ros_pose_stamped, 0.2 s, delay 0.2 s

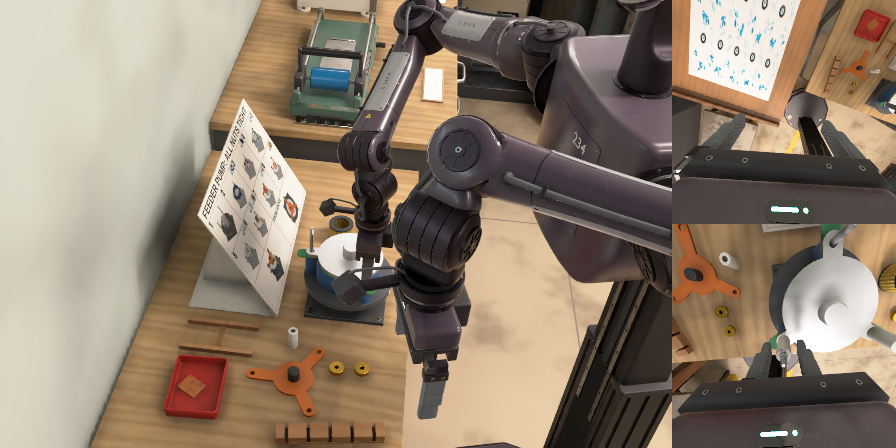R 350 -248 149, 0 0 -100, -26 -96 0, 36. L 415 298 541, 0 0 -100, 0 -100 0, 110. Base. Camera 611 836 1245, -13 -74 -66, -99 14 4
right_pose: {position: {x: 0.3498, y: -0.2477, z: 0.1493}, orientation: {x: -0.991, y: 0.133, z: 0.002, w: 0.000}}
right_gripper: {position: 0.0357}
left_pose: {position: {x: 0.4152, y: 0.2981, z: 0.5409}, orientation: {x: -1.000, y: 0.000, z: 0.001, w: 0.000}}
left_gripper: {position: 0.1100}
base: {forward: 0.0000, left: 0.0000, turn_left: 0.000}

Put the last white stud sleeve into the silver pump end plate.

right_pose: {position: {x: 0.3498, y: -0.2472, z: 0.1586}, orientation: {x: -0.991, y: 0.133, z: 0.001, w: 0.000}}
left_pose: {position: {x: 0.4153, y: 0.2980, z: 0.5411}, orientation: {x: -1.000, y: 0.000, z: 0.001, w: 0.000}}
